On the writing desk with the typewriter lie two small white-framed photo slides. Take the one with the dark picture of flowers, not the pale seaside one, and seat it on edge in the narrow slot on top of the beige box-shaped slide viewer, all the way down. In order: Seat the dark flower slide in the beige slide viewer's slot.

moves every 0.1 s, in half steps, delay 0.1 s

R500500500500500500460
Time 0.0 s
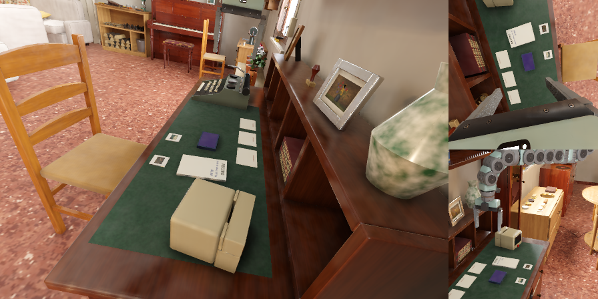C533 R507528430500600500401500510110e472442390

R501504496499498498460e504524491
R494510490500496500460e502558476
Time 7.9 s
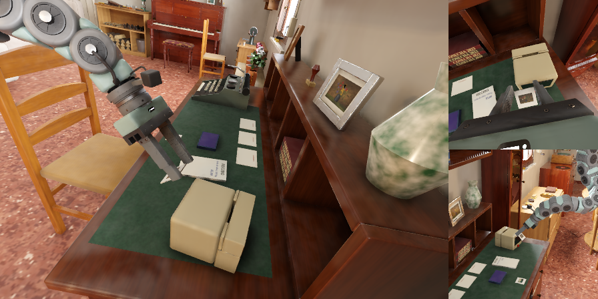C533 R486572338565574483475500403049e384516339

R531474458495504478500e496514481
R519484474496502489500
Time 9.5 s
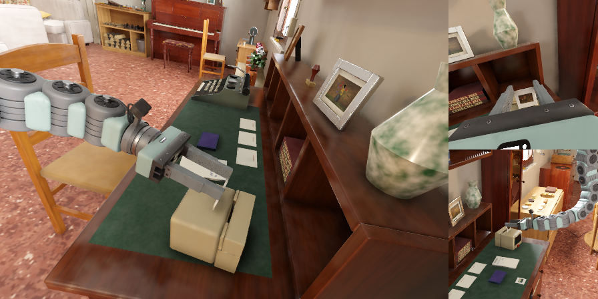C533 R508565323595518472472500404049e391537316

R518498494494500472500
R512506495497500485500
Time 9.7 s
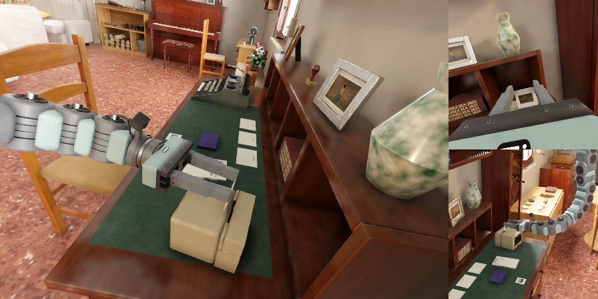C533 R510565322596504473473500404049e397541312

R511508498
R507508497500502500500
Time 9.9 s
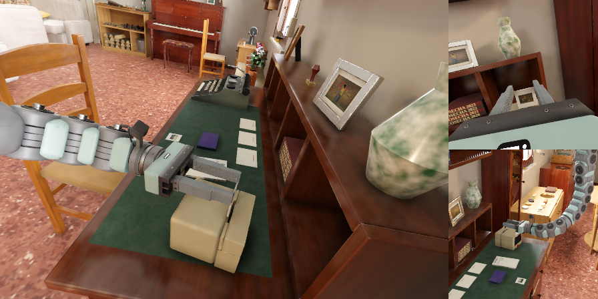C533 R512566322596499473473501404049e400542311

hold
hold
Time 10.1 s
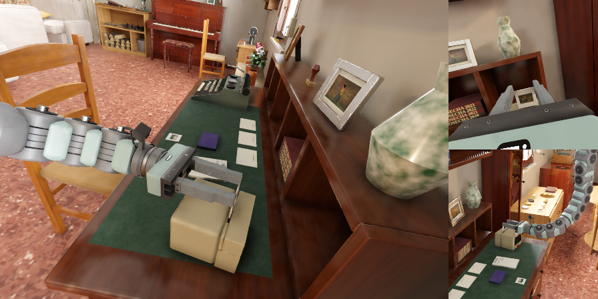C533 R512566322596499472472501404049e402543311

R498500500
hold
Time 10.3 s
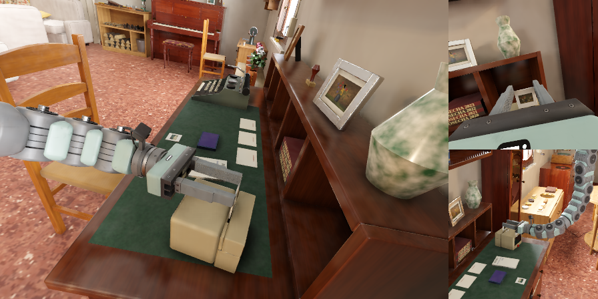C533 R512566322596500472472501404049e402543312

hold
R500502500
R500506500
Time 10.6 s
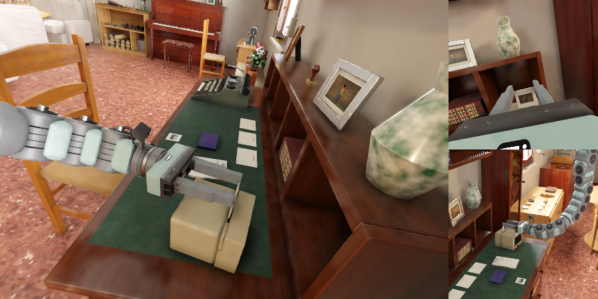C533 R512566322596500472472501404049e401542312

R500506500e495508503
R500506500e495510503
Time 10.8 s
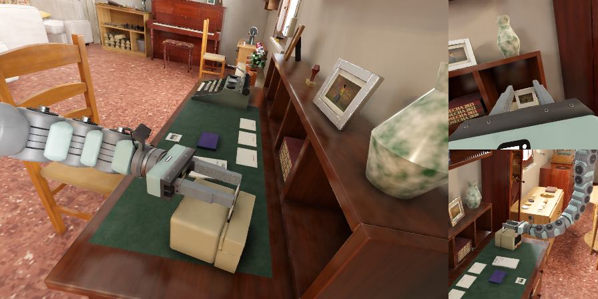C533 R512567322596500472472501404049e402543312

R499506498e498508500
R500504500e500506498
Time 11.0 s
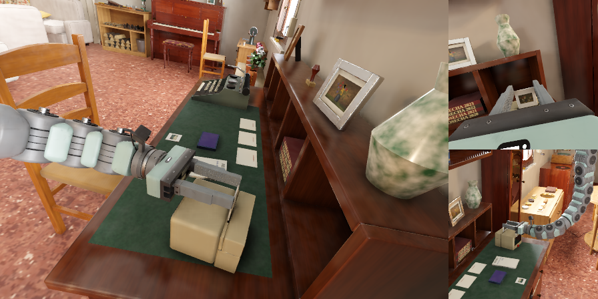C533 R512568321596500472472501404049e401544312

R500504500
hold
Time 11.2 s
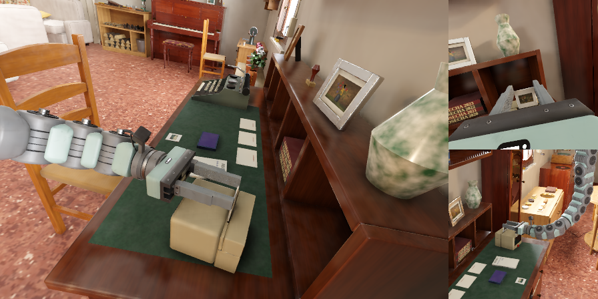C533 R512568321596500472472501404049e401544312

hold
R500504500
R500516500e500516502
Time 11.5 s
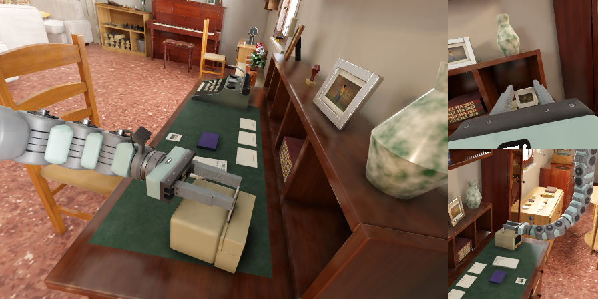C533 R512568321596500472472501404049e401545312

R500532500e500534500
R500542500e498544500
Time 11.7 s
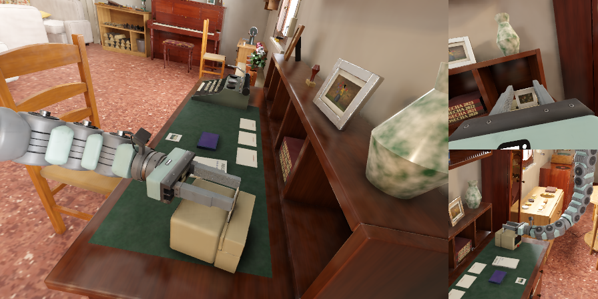C533 R512570321596500472472501404049e401546312

R500538500e498540500
R500526500e498528500
